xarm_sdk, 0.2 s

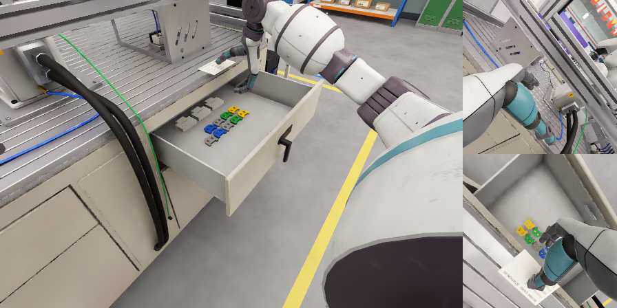R 722 -713 797, 75 22 -62, -59 -18 -79, 96, tips 21 2 154, 30 119 154, 6 119 154. L 674 -4 976, 61 -77 -19, -77 -63 9, 119, tips 21 13 152, 30 -130 154, 6 -130 154. Camera 236 -65 1193, 42 -57 -71, -81 -59 0
right.set_servo_cartesian([722.1, -713.4, 797.0, -128.1, -0.2, -73.2])
right.set_gripper_position(688)
right.move_thumb(20.7, 2.3, 153.8)
right.move_index(29.9, 119.0, 154.4)
right.move_middle(5.8, 119.0, 154.5)
left.set_servo_cartesian([673.7, -4.2, 976.0, 155.8, -77.8, -26.7])
left.set_gripper_position(850)
left.move_thumb(21.3, 13.5, 151.9)
left.move_index(29.9, -129.6, 153.6)
left.move_middle(5.8, -130.1, 154.5)

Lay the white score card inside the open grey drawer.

right.set_servo_cartesian([722.1, -713.5, 796.9, -128.1, -0.2, -73.2])
right.set_gripper_position(696)
right.move_thumb(21.7, 1.3, 152.8)
right.move_index(29.9, 116.0, 154.4)
right.move_middle(5.8, 117.0, 154.5)
left.set_servo_cartesian([673.8, -4.5, 976.1, 155.8, -77.8, -26.8])
